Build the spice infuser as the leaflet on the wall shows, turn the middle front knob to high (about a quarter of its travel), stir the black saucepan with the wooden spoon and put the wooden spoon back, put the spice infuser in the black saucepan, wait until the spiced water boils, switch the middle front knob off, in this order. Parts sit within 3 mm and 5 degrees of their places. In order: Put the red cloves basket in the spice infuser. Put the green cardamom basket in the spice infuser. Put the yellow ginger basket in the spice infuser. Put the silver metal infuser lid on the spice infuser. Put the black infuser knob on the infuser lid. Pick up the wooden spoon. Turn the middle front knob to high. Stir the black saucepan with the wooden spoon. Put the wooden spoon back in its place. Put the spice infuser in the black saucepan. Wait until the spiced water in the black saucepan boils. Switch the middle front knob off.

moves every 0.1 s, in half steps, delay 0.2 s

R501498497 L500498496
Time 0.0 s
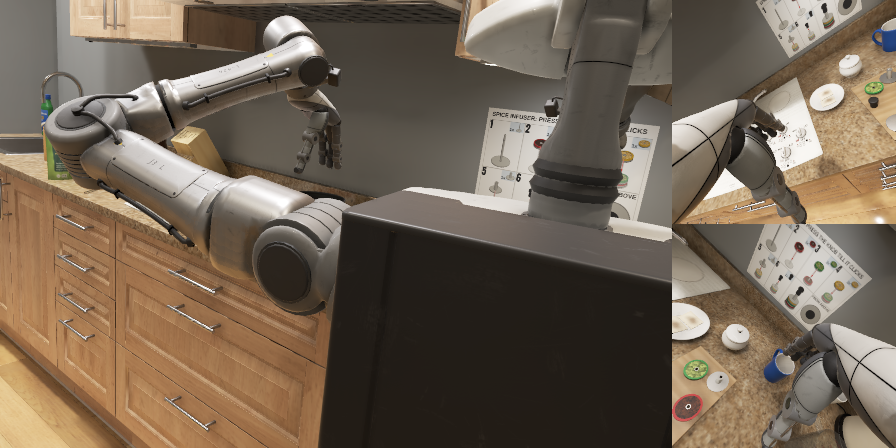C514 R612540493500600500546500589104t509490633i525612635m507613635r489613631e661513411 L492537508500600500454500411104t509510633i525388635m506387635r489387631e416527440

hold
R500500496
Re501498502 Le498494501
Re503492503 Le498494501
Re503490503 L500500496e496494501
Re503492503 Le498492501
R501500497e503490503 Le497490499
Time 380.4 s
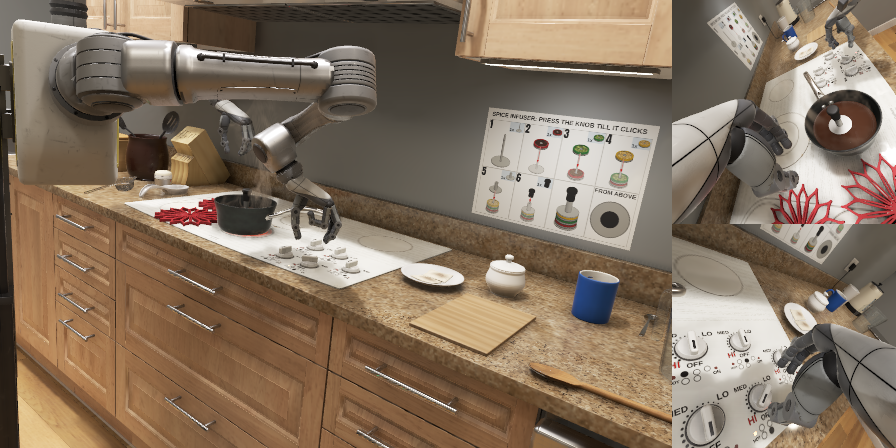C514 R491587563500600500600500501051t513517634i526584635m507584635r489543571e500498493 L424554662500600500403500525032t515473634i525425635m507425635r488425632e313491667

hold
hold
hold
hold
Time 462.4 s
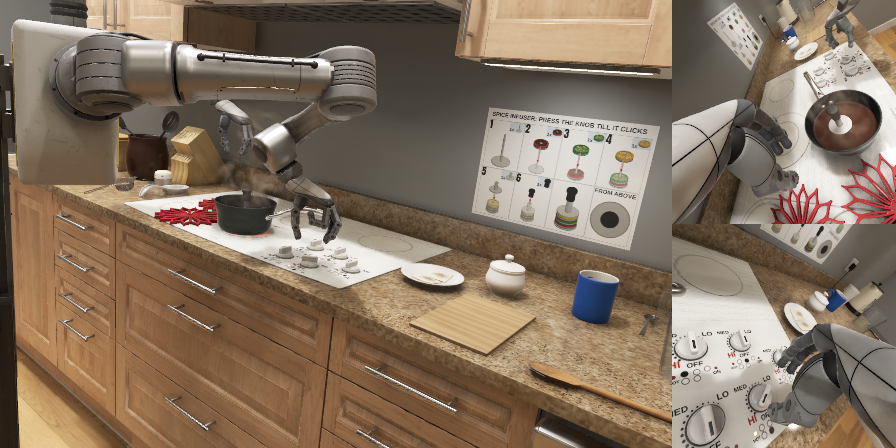C514 R491587563500600500600500501051t513517634i526584635m507584635r489543571e500498493 L424554662500600500403500525032t515473634i525425635m507425635r488425632e313491667

hold
hold
hold
hold
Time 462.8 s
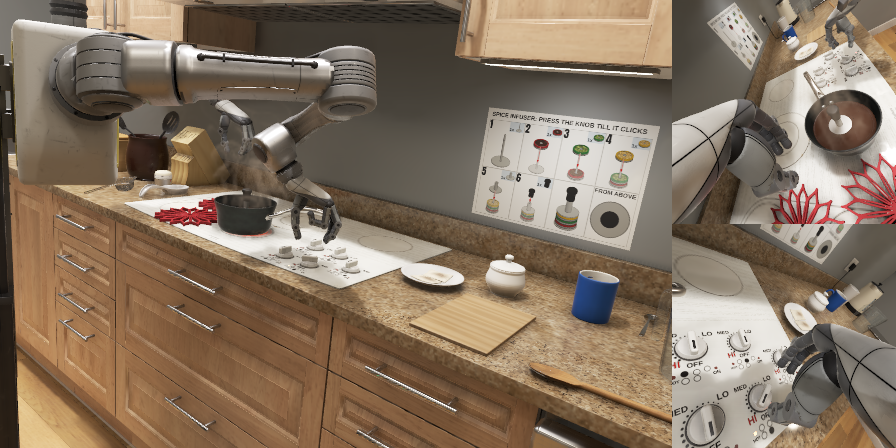C514 R491587563500600500600500501051t513517634i526584635m507584635r489543571e500498493 L424554662500600500403500525032t515473634i525425635m507425635r488425632e313491667

hold
hold
hold
hold
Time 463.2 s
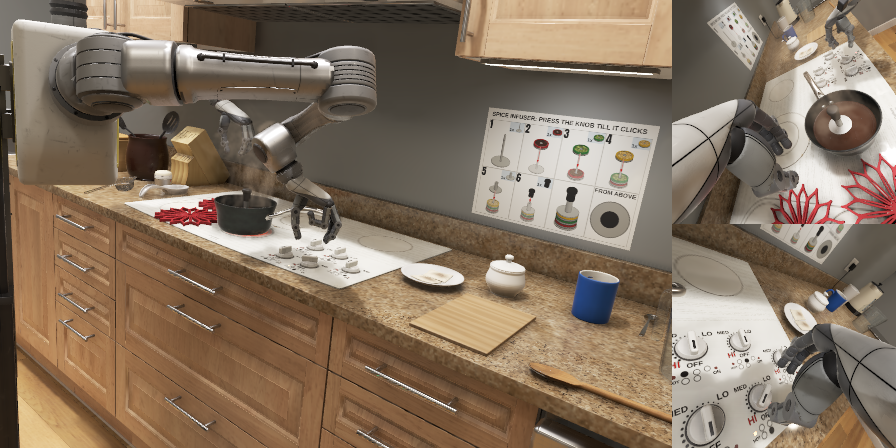C514 R491587563500600500600500501051t513517634i526584635m507584635r489543571e500498493 L424554662500600500403500525032t515473634i525425635m507425635r488425632e313491667

hold
hold
hold
hold
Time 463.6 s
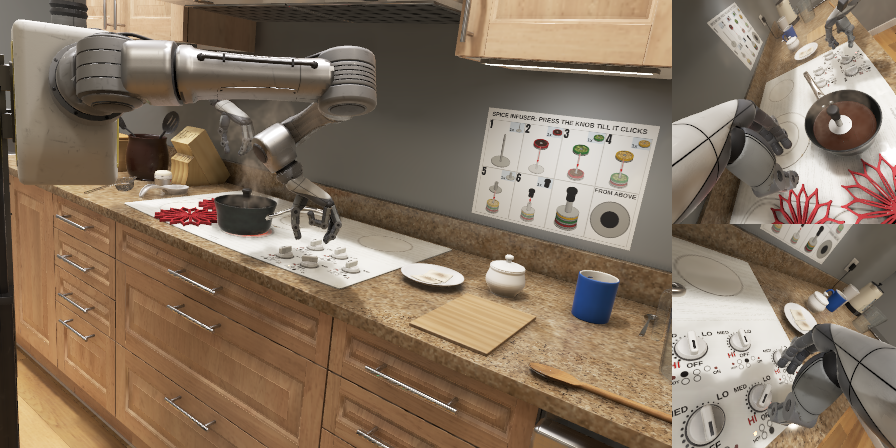C514 R491587563500600500600500501051t513517634i526584635m507584635r489543571e500498493 L424554662500600500403500525032t515473634i525425635m507425635r488425632e313491667

hold
hold
hold
hold
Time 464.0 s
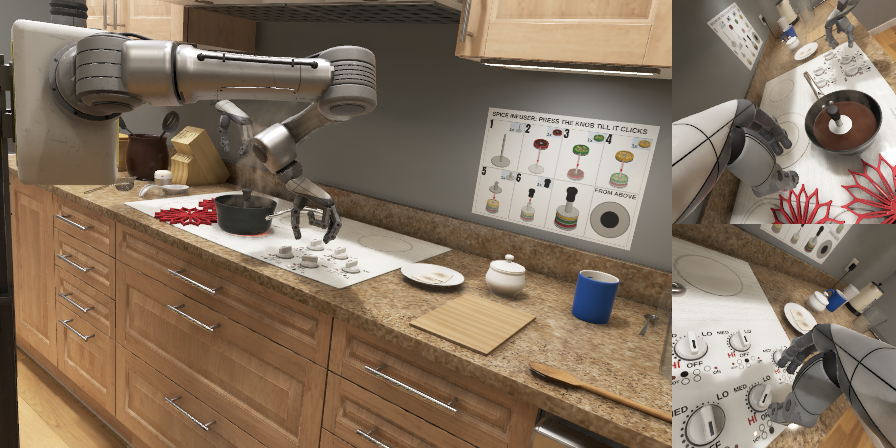C514 R491587563500600500600500501051t513517634i526584635m507584635r489543571e500498493 L424554662500600500403500525032t515473634i525425635m507425635r488425632e313491667

hold
hold
hold
R499520496502502499500t500501500i500499500
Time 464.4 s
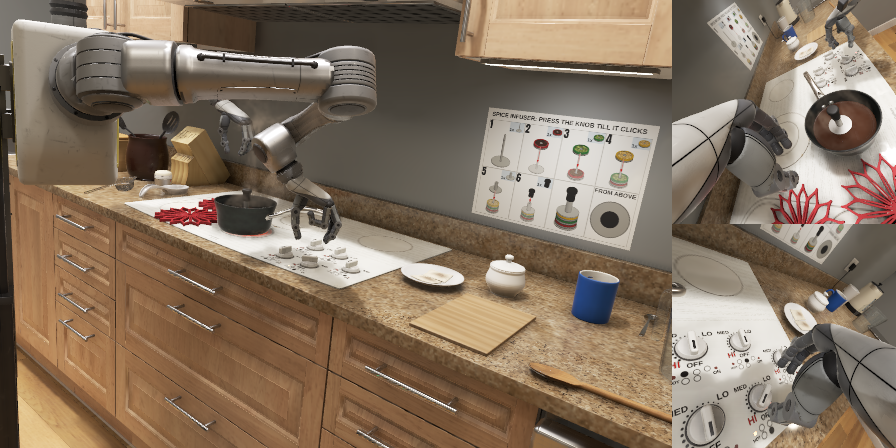C514 R491587563500600500600500501051t513517634i526584635m507584635r489543571e500498493 L424554662500600500403500525032t515473634i525425635m507425635r488425632e313491667

R499540496
R499544496500502500500
R499538498
R499532498
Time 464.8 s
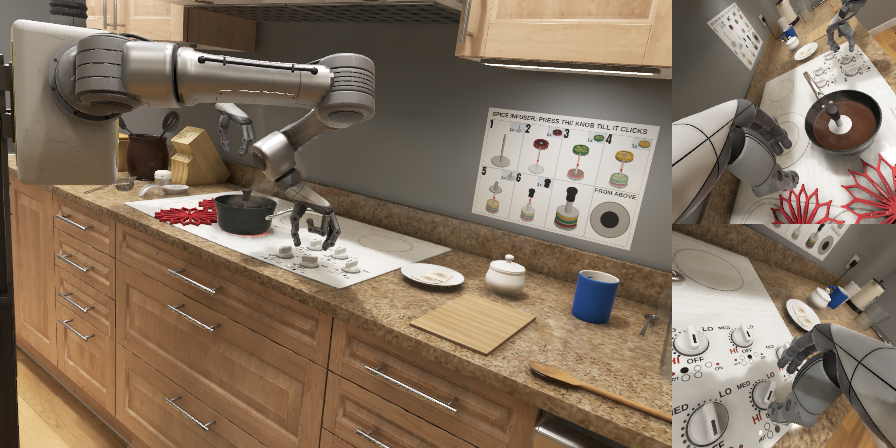C514 R491594563500600500600500499050t513518634i526584635m507584635r489543571e500502495 L424554662500600500403500525032t515473634i525425635m507425635r488425632e313491667

R499528496
R499516496
hold
hold
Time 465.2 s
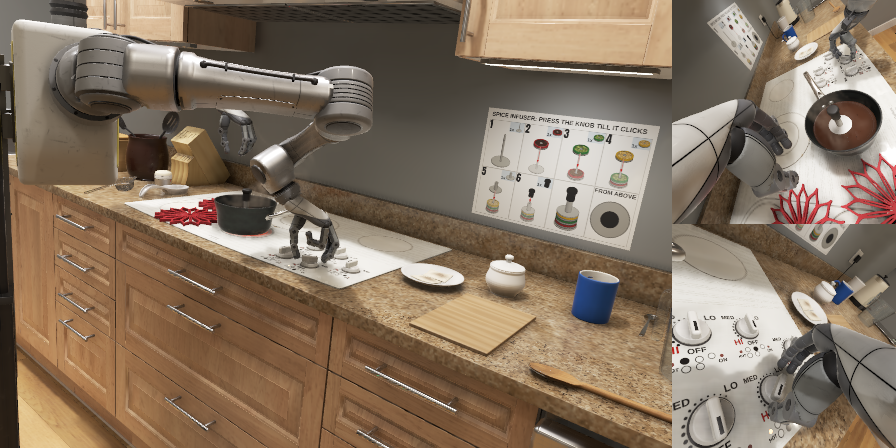C514 R491599563500600500600500499050t513518634i526584635m507584635r489543571e500506496 L424554662500600500403500525032t515473634i525425635m507425635r488425632e313491667

Rt500501500i500498500m500499500
Rt501505500i500495500m500495500
Rt501508500i500492500m500492500
Rt502510500i500490500m500490500
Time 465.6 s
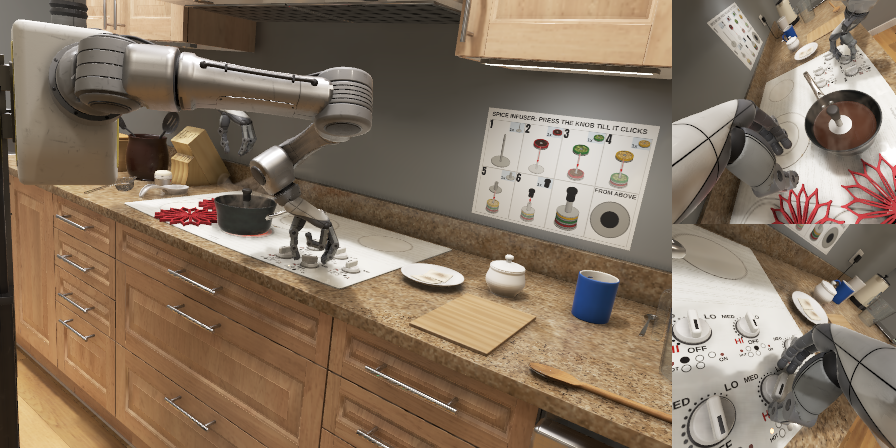C514 R491600563500600500600500499046t514520634i526581635m507583635r489543571e500506496 L424554662500600500403500525032t515473634i525425635m507425635r488425632e313491667

Rt501508500i500495500m500495500
Rt500497500i500495500m500499500
R501500497t501513497i499494498m499494498r500500499
Rt503528491i498487496m499487495r500500497
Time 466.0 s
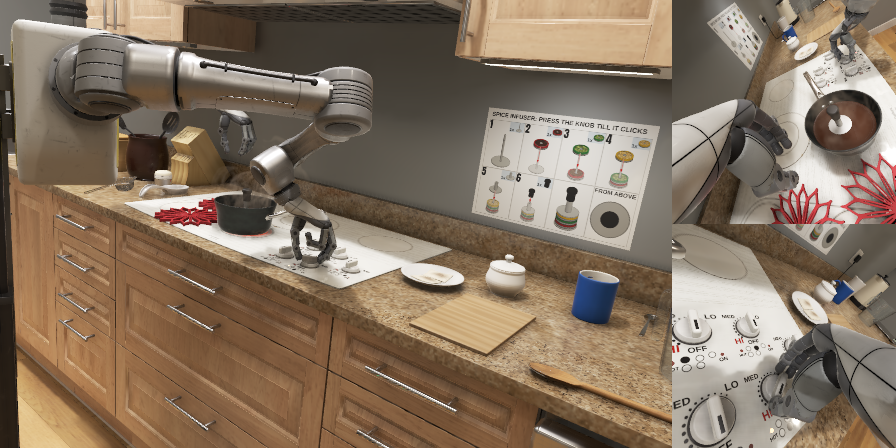C514 R491599563500600500600500499035t514524634i526574636m507576635r489543571e500506496 L424554662500600500403500525032t515473634i525425635m507425635r488425632e313491667

R499500496t503531490i498488496m499487495
Rt503529491i498491497r500500497
R503498497500498500500t503531489i499493498m500484494r500500497
R503498497500484500500t503534488i498492498m501482493r500500497
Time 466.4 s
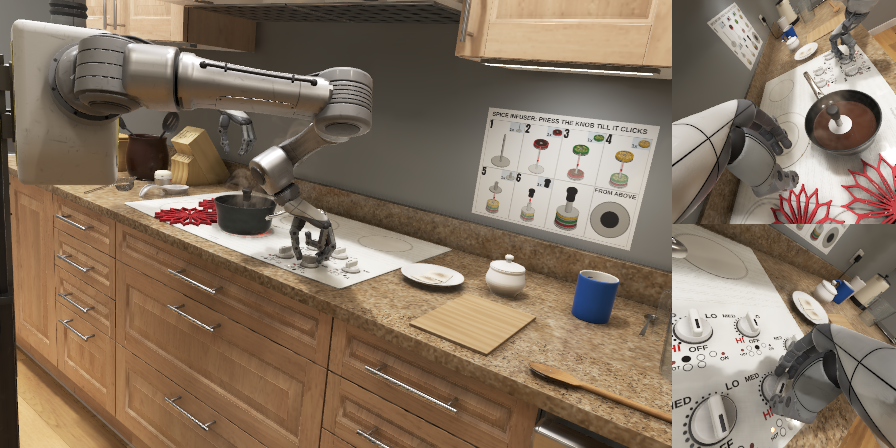C514 R491600563500600500600500499028t515527633i525567634m505575635r489543568e500507496 L424554662500600500403500525032t515473634i525425635m507425635r488425632e313491667

R503498497500470500500t503536486r500500497
R503498497502464499500t503535487r500501497
R503498497502462499500t502532489i499495498m500483493r500501497
R503498497500462500500t502529490i499496499m500485494
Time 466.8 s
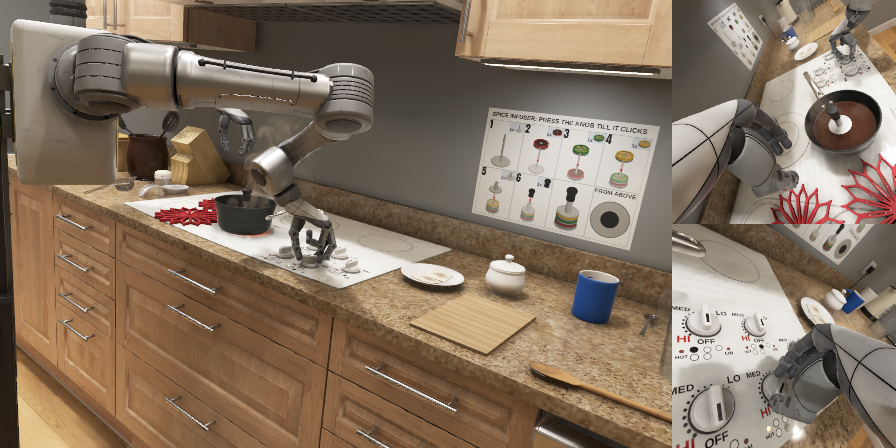C514 R490600563500600500598500517027t515527633i525565634m506575635r489544564e501504493 L424554662500600500403500525032t515473634i525425635m507425635r488425632e313492667

R503498497500462500500t501527491i499498499m500487495r500501498
R503498497500462500500t501524493i499499500
R503498497500462500500t500523493i499500499r500501499
R504498499502460499500t500522494i499500500r499501499
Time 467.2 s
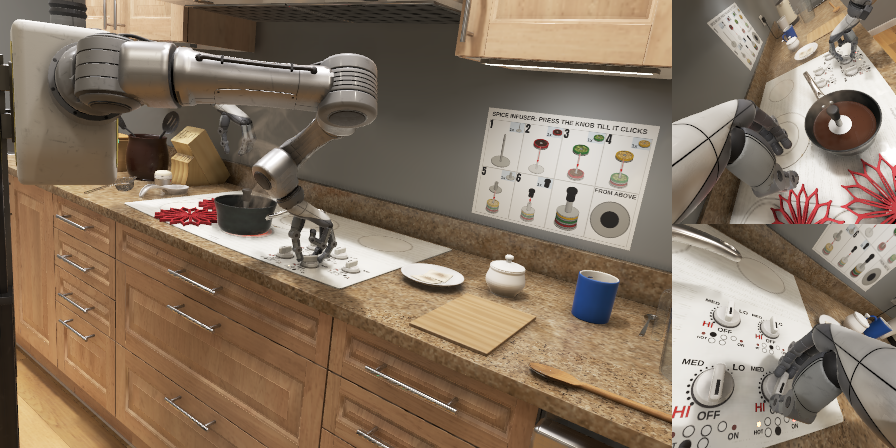C514 R490600563500600500590500544028t515527633i525566634m506575635r489545561e501501487 L424554662500600500403500525032t515473634i525425635m507425635r488425632e313492667

R504498499503460501500t500522494
R504498499501462502500t501527491i499497499m500484494r500501500
R504498499500462500500t501530490i499496499
R504498499502462499500t501533488i499493498m500480493
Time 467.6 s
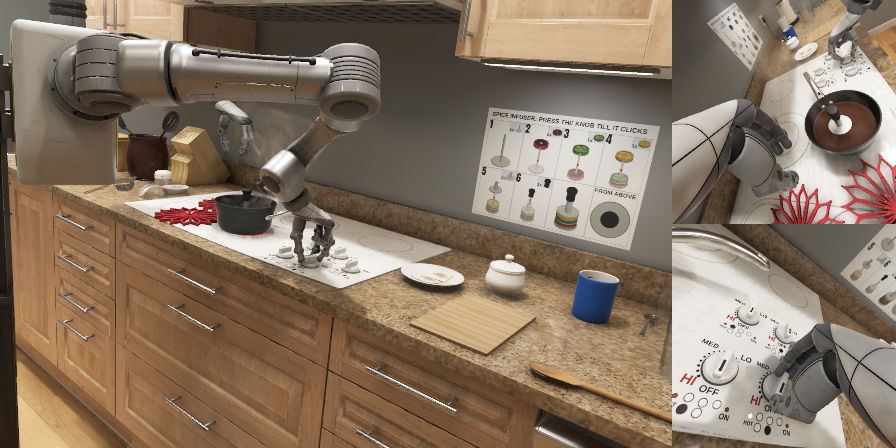C514 R490600563500600500574500568028t515527633i525566634m506575635r489546560e502497481 L424554662500600500403500525032t515473634i525425635m507425635r488425632e313492667

R504498499502464499500t502534488
R504498499502478499500t501534488
Rt500525492i499495499m500485495
R504498499500498500500t500509498i500499500m500494498
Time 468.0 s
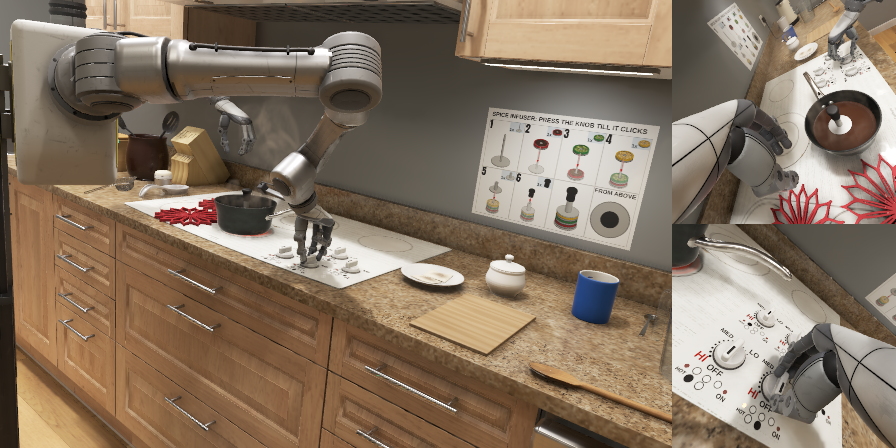C514 R490600563500600500556499583027t515527634i525565633m506575635r489547560e501494478 L424554662500600500403500525032t515473634i525425635m507425635r488425632e313492667

Rt500499500i500501500m501500500
Ri500502500m501500500
Ri500503500m500501500
Rt500501499
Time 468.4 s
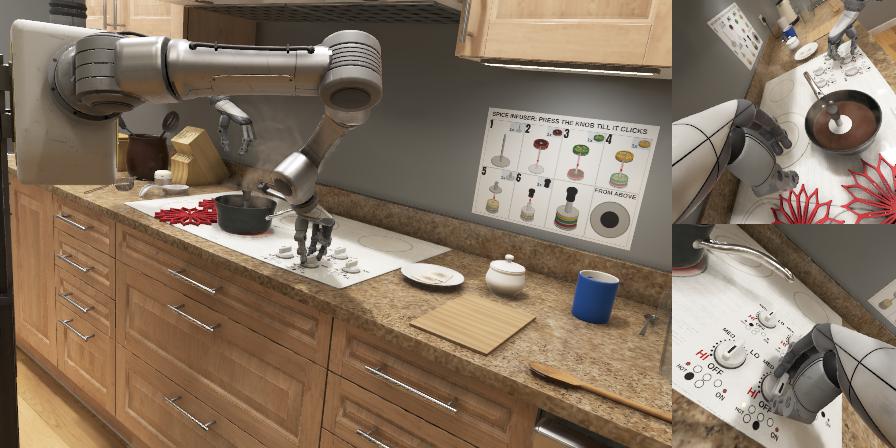C514 R491600563500600500556500583030t514524634i525565633m506576635r489547560e501494478 L424554662500600500403500525032t515473634i525425635m507425635r488425632e313492667

Rt500499499i500505500m500503499
Rt499495500i500513502m500507500r500499503
Rt499494500i500517501m501507500r500499506
Rt499496500i500516501m501503500r500499506
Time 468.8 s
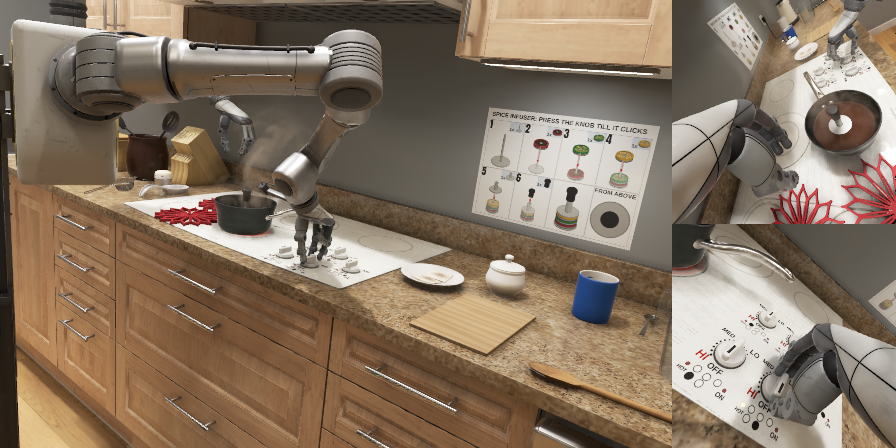C514 R491600563500600500555500583037t514522633i526571634m506580635r489546561e501494478 L424554662500600500403500525032t515473634i525425635m507425635r488425632e313492667

Rt500499500i500506500r500499505
Rt500501501i500499501r500498504
Rr500498504
hold
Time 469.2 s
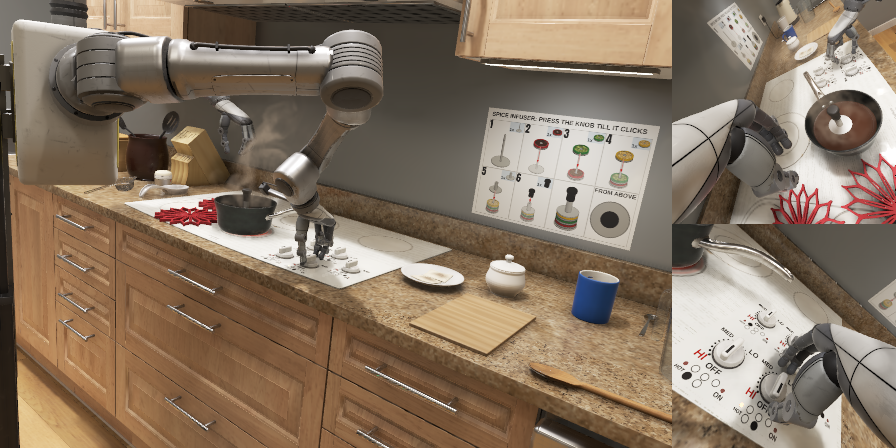C514 R491600563500600500555500583049t513519634i526585635m507583635r489544569e501494478 L424554662500600500403500525032t515473634i525425635m507425635r488425632e313491667

Ri500499500
R499496498 L500500496500498500500
R500474496 L509504490500490500500
R501446491 L521510483500482500500
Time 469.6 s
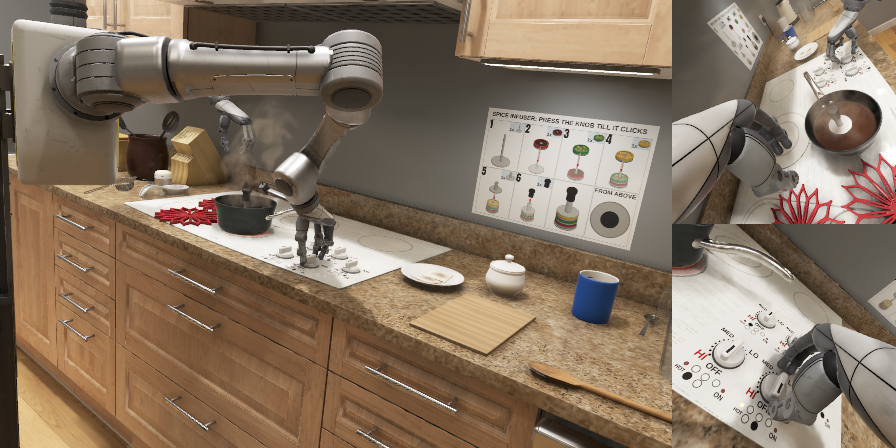C514 R491599563500600500555500583047t513519634i526582636m507583635r489543571e501493478 L424554662500600500403500525032t515473634i525425635m507425635r488425632e313492667

R505422481500504500500 L534516476500474500500
R509412469500508500500e483426461 L541520472502468499500
R516412453500514500500e478426448 L544524468502464499500
R524420439501518502500 L544524470502464499500
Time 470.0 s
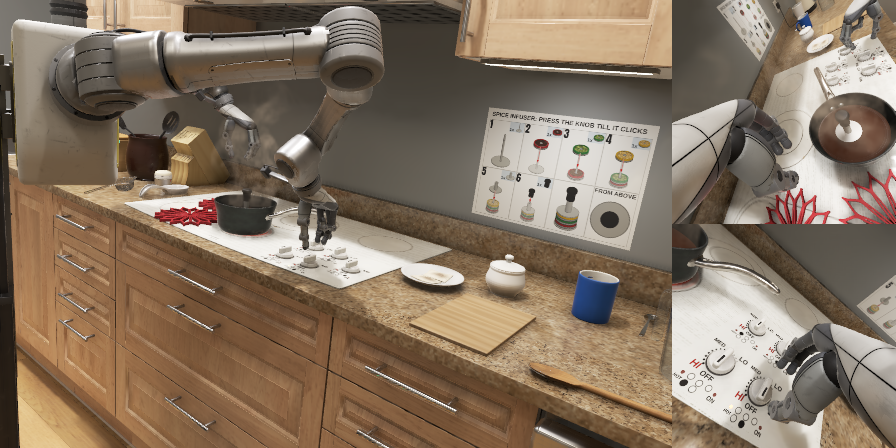C514 R492585559501600501558499582047t513519634i526582636m507583635r489543571e499481472 L431558658499600500400499507032t515473634i525425635m507425635r488425632e318499669

R529434425499522503500 L544522468502464499500
R534448414498524501500 L544522468502464499500
R535462407498526501500 L544522470502464499500
R536470405498528501500 L544524470502464499500
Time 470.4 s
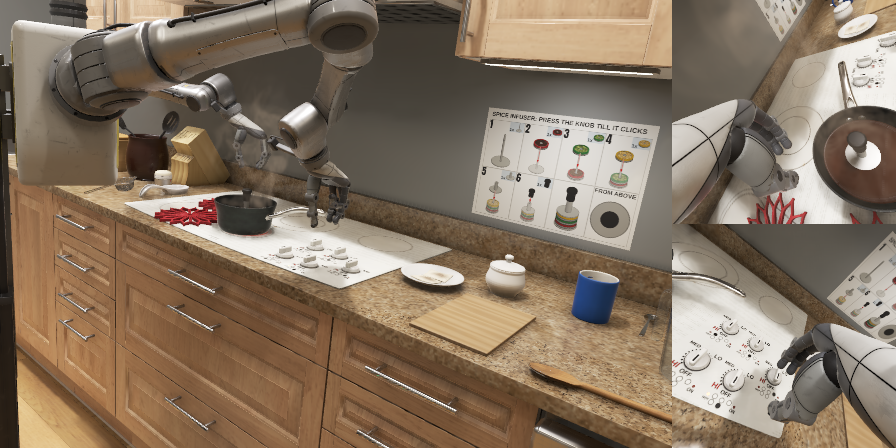C514 R498570545500600501570499572047t513519634i526582636m507583635r489543571e493471454 L440563652499600500402499480032t515473634i525425635m507425635r488425632e330512672

R537474407498526501500e463488420 L544526470502464499500
R536478414498524501500e464490428 L545524472502464499500
R527482430498520501500 L543524473500464500500
R517488450498516501500 L539522472500468500500
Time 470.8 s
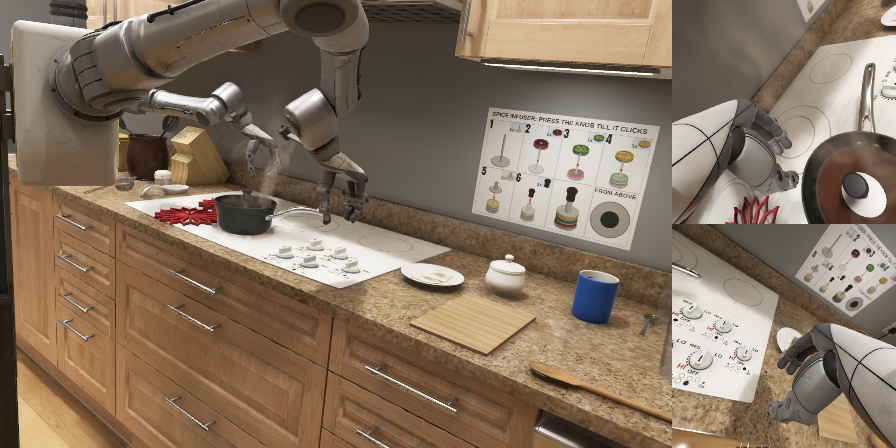C514 R506565525500600501582499557047t513519634i526582636m507583635r489543571e485469436 L450569646500600500411500454032t515473634i525425635m507425635r488425632e346526672

R508494476 L531518480502474499500
L520512486502482499500
R497498499 L509506495502490499500
hold
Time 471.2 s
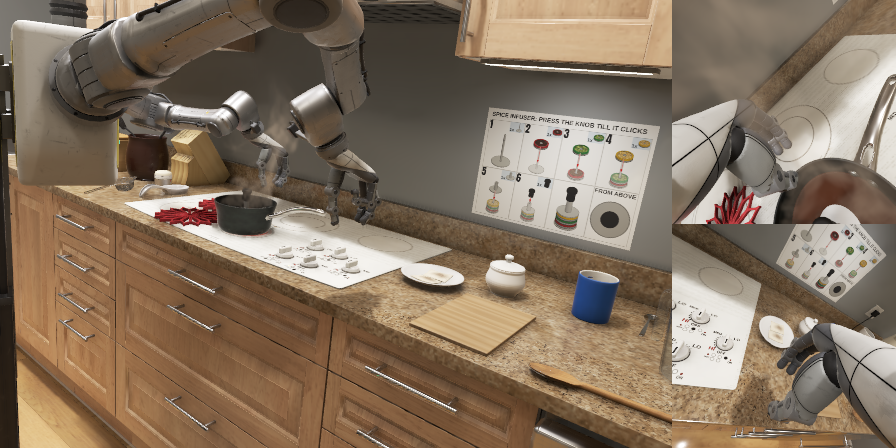C514 R509563519500600500586500551047t513519634i526582636m507583635r489543571e482469430 L457573642500600500422500438032t515473634i525425635m507425635r488425632e358534669

L497498499500500500500
hold
hold
hold
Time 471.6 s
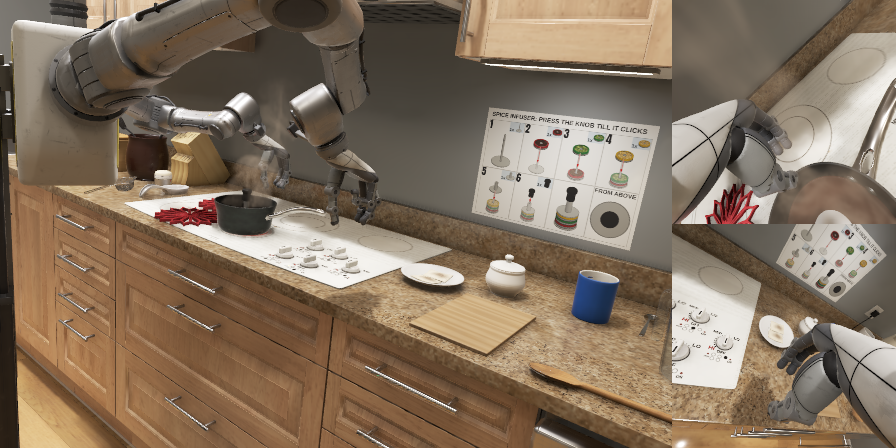C514 R509563519500600500586500551047t513519634i526582636m507583635r489543571e482469430 L458573642500600500423500436032t515473634i525425635m507425635r488425632e360535668

R496498501
R497498503
hold
hold
